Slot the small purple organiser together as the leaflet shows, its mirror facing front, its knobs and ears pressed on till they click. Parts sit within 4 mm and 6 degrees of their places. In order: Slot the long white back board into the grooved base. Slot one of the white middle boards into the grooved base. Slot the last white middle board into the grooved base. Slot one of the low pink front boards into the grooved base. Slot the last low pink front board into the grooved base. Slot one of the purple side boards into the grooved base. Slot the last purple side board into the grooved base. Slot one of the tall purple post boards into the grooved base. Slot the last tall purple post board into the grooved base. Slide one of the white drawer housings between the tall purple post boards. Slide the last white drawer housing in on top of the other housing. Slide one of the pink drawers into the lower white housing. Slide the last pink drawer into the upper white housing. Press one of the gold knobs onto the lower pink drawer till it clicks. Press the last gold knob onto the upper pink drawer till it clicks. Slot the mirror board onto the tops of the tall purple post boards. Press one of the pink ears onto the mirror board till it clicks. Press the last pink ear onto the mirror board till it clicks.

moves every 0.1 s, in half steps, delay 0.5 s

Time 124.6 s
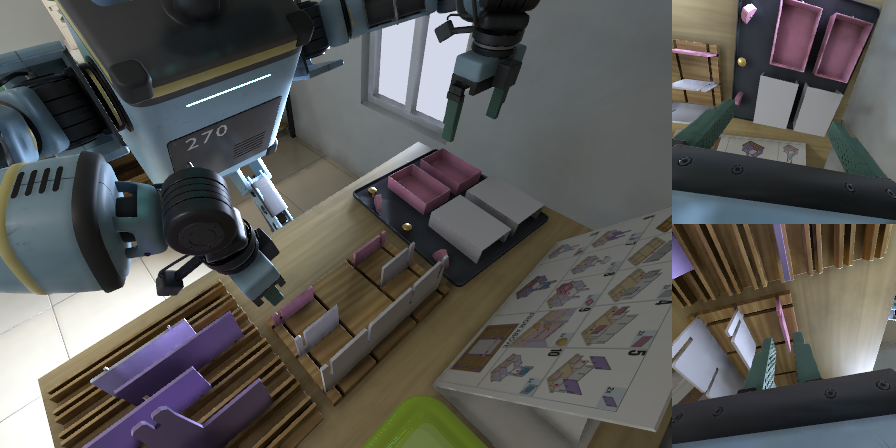C548 R465613315514598512434500575022e385546291 L557585385500600499581501559110e561546461

R457500470493500508500
R478500484
hold
R499500498498500501500
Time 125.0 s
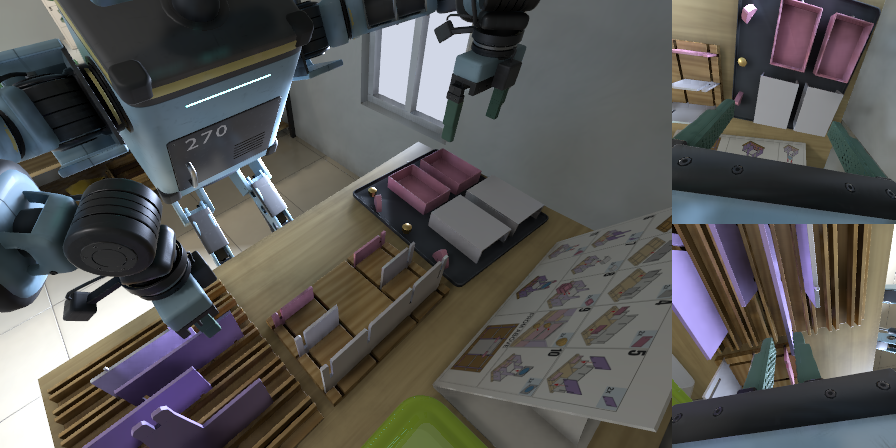C548 R445612301504600503434500575022e367546293 L557585385500600499581501559110e561546461

hold
R501504502
R503522500
R502540499
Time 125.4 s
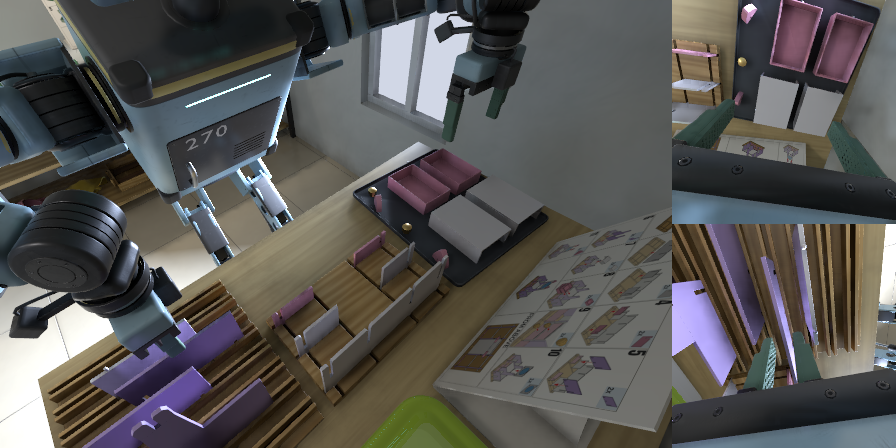C548 R438611298501600500434500575022e362547294 L557585385500600499581501559110e561546461

R500546497
R500542500
R498526501
hold
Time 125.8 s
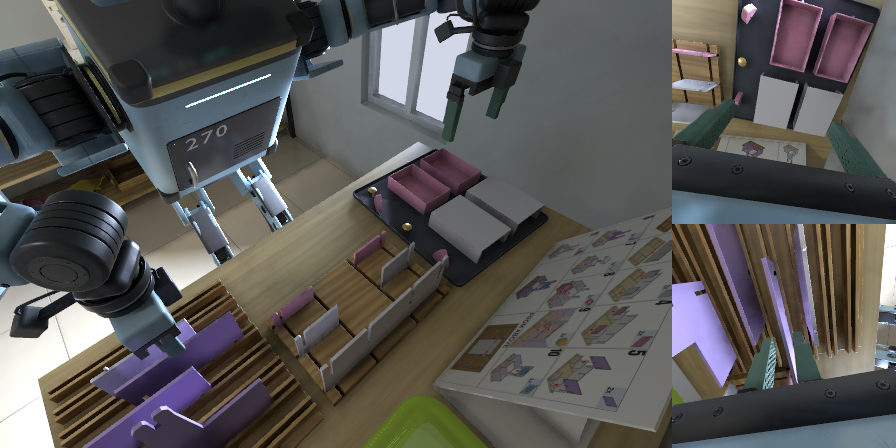C548 R439613298500600499434501575022e363547294 L557585385500600499581501559110e561546461

hold
R500500500500500500478
hold
hold
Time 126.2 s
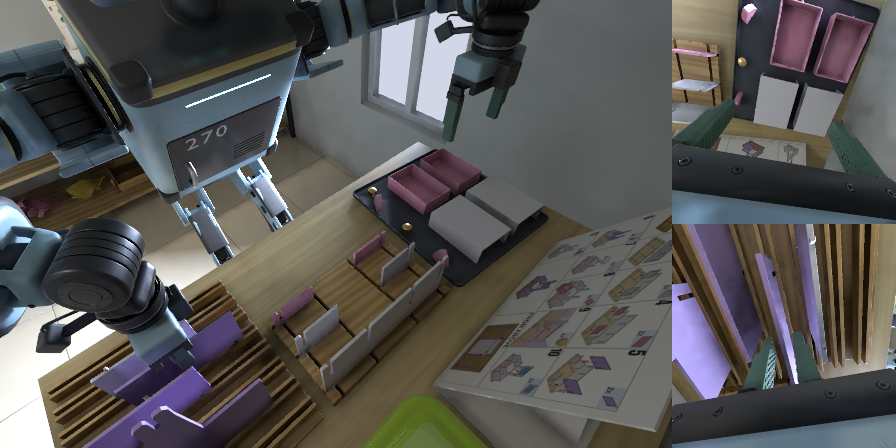C548 R439622297500600499434500575022e364551293 L557585384500600499581500559110e561546461

hold
hold
hold
R502474499
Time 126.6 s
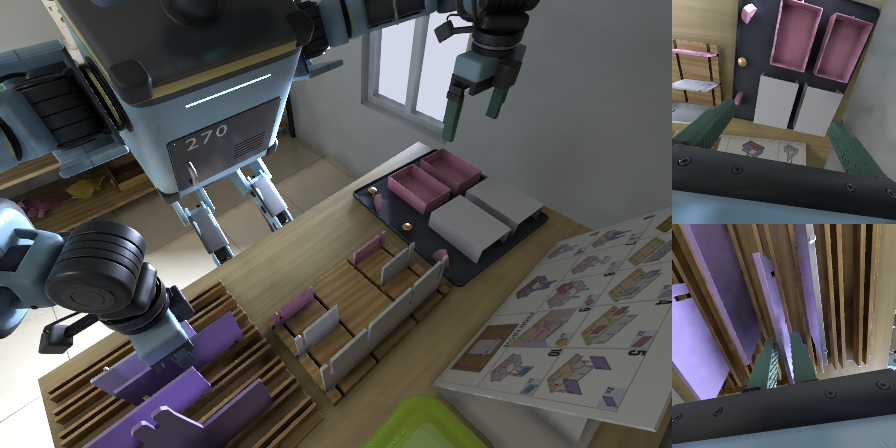C548 R439622297500600499434501575005e364551293 L557585385500600499581500559110e561546461

R504450502500498500500
R513438517500492500500e511468504
R529438535500482500500
R550452560500468500500
R566472580501456502500
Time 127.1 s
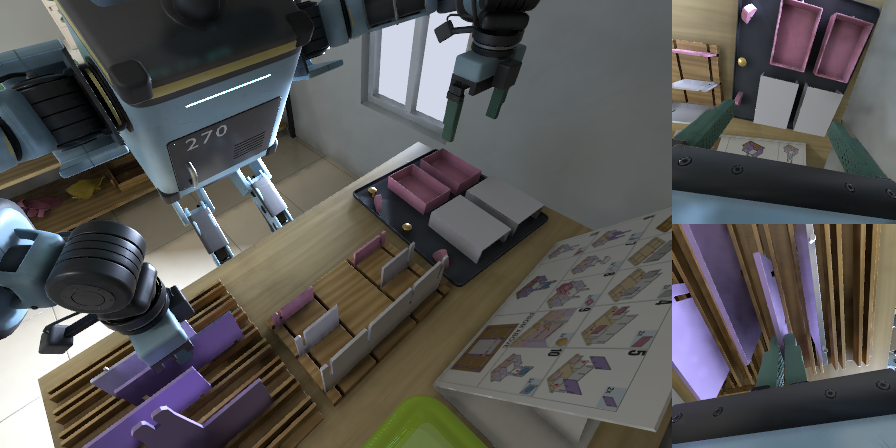C548 R439620297500600499434501575004e364550293 L557585384500600499581500559110e561546461

R576482590501452502500e602466498
R579482591500450500500e608466506
R583478585502450499500e610474512
R588480579502450499500e610478519
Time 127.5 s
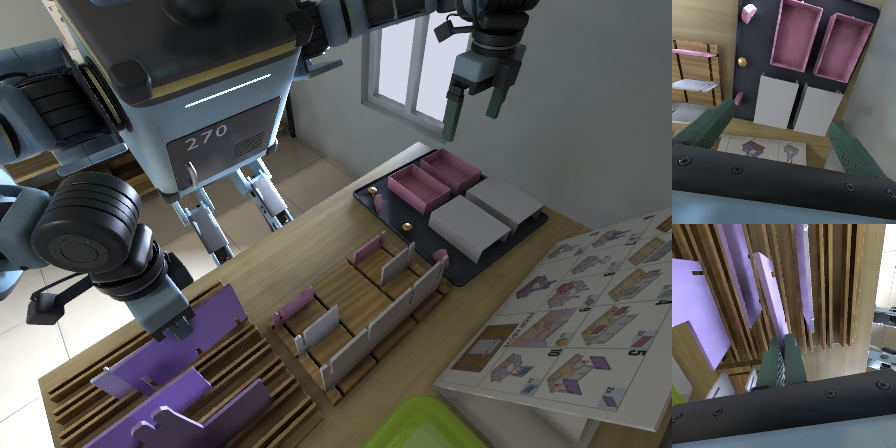C548 R445607305500600499424501565004e370543293 L557585385500600499581500559110e561546461

R595480571502448499500
R600480565500448500500
R604480554500448500500
R608480546502448499500
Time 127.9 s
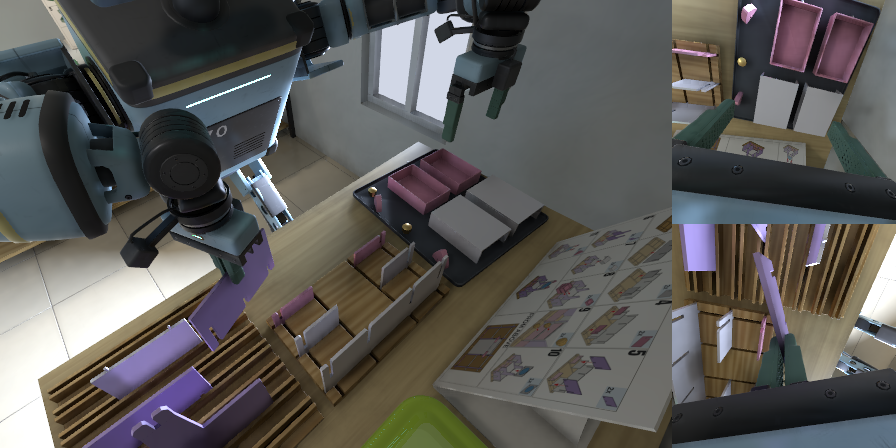C548 R462603324499600499406500533004e393536294 L557585385500600499581500559110e561546461

R612480535500450497500
R615480528499450498500
R619480520499450498500
R617482514500452497500
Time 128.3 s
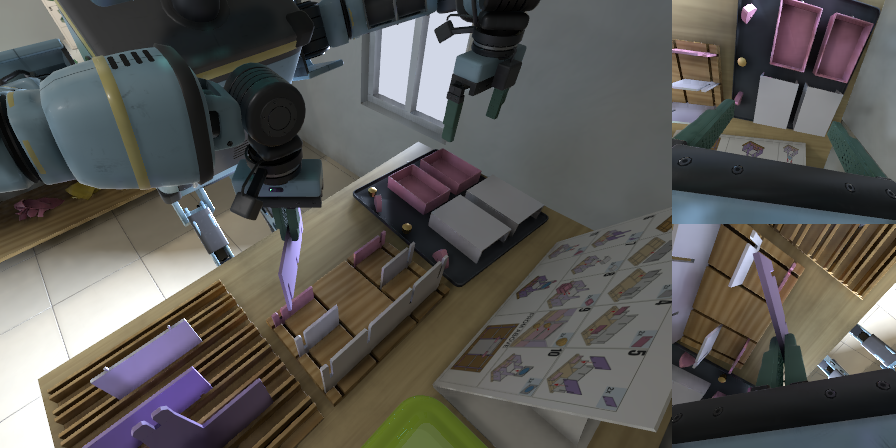C548 R484599337499600499400499494004e418535301 L557585385500600499581500559110e561546461

R604484511499458498500
R587488509499464498500
R556500505499478498500
R530512500499488498500
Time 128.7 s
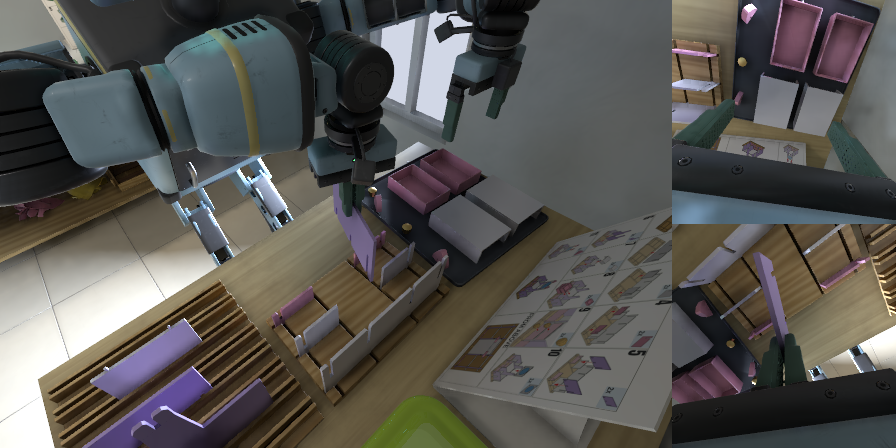C548 R508594344499600500410499457004e439538314 L557585385500600499581500559110e561546461

hold
R502504496
hold
hold
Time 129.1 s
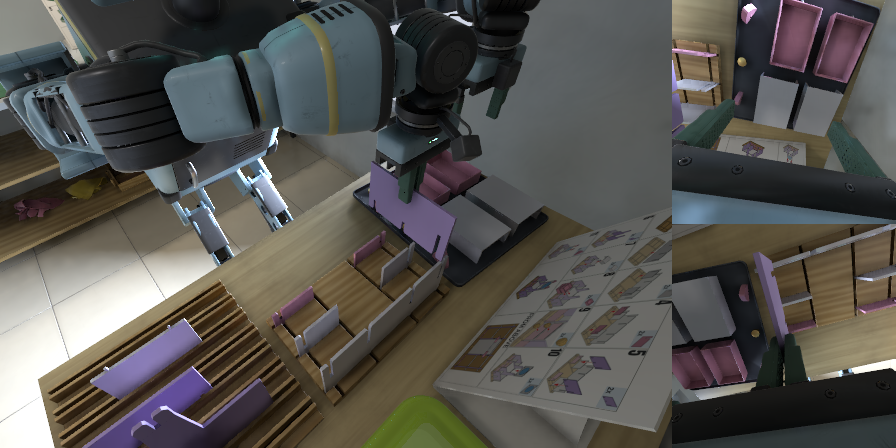C548 R527592347499600500424499435004e453542328 L557585385500600499581500559110e561546461

R498508497
R496516495
R498522497
R500526500
R500536500
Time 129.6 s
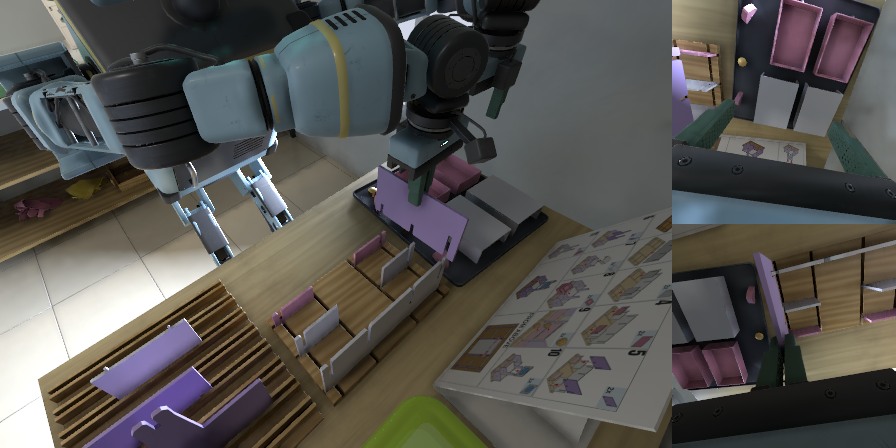C548 R528593346500600499425500433004e454543329 L557585385500600499581500559110e561546461

R500542500
R500542500
R500540500
R500532500
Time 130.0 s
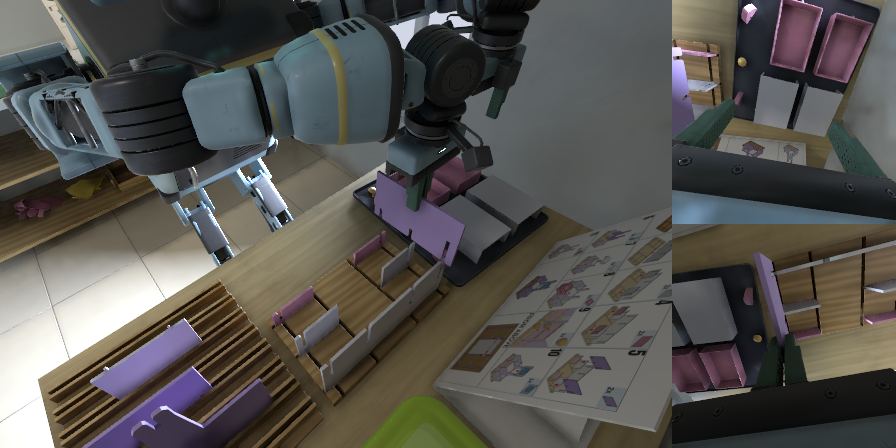C548 R528597346500600499425500434004e454545327 L557585384500600499581500559110e561546461

R501526502
R501524502
R502534503
R502546503
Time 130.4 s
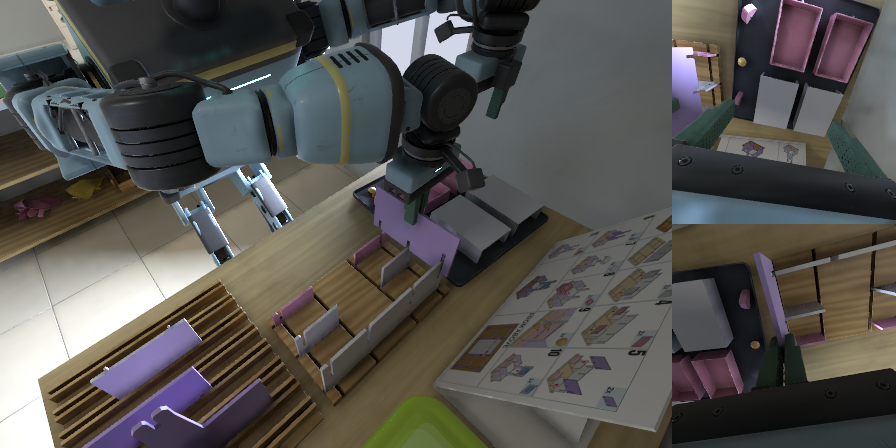C548 R528606346500600499425499434004e454550326 L557585384500600499581500559110e561546461

R502558503
R502558503
R502558503
hold
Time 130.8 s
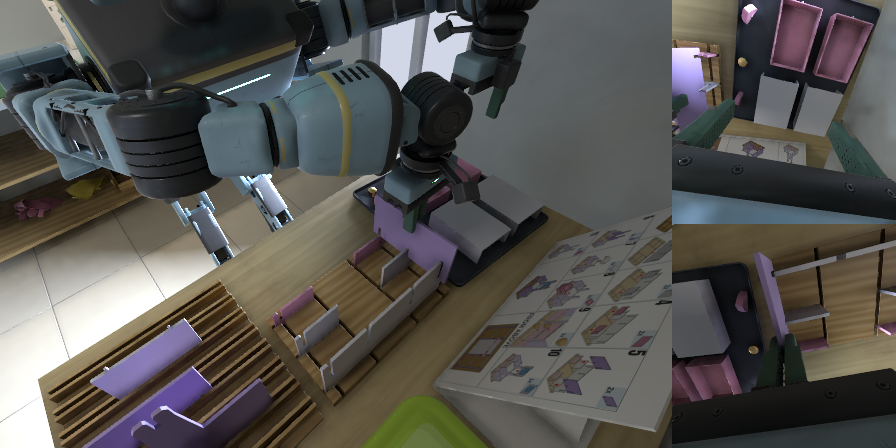C548 R528609346500600499425499434004e454551326 L556585385500600499581500559110e561546461

hold
hold
R501554502
R501548502
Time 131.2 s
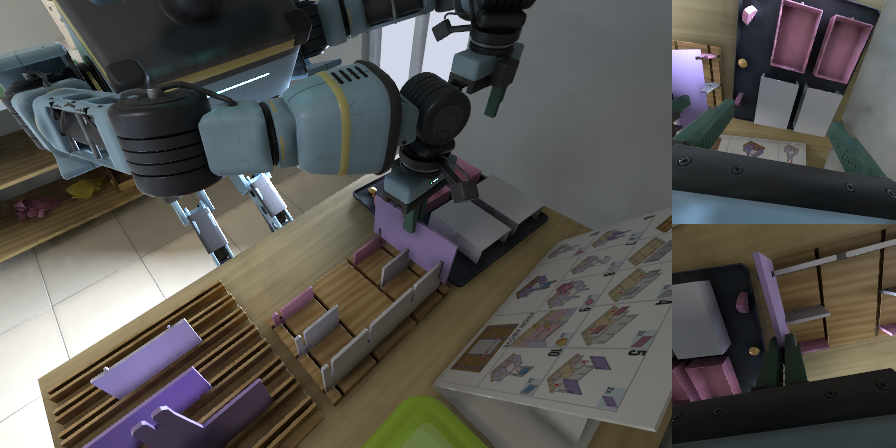C548 R528609346501600498425499434005e455551327 L556585385500600499581500559110e561546461

R501544502
R501538502
R501534502
R501528502
R501524502
R501520502
